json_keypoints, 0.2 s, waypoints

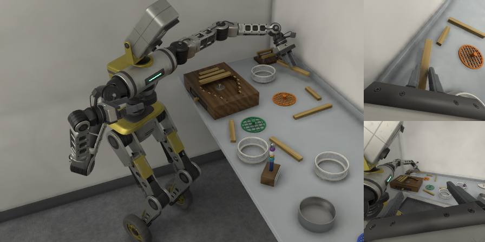R 282 -271 344, 20 97 -12, 95 -16 26, 110. L 395 711 70, 66 -12 -74, -17 -98 0, 21. Base. Camera 1280 -999 1174, -57 55 -61, 74 67 -8
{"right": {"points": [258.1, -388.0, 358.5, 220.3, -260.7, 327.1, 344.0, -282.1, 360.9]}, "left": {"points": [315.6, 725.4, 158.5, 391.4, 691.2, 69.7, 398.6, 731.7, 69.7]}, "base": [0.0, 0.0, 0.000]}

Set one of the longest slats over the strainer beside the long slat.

{"right": {"points": [258.0, -388.2, 358.4, 220.2, -260.9, 327.1, 343.9, -282.2, 360.8]}, "left": {"points": [314.9, 721.8, 206.5, 392.8, 698.6, 117.7, 396.2, 718.5, 117.7]}}
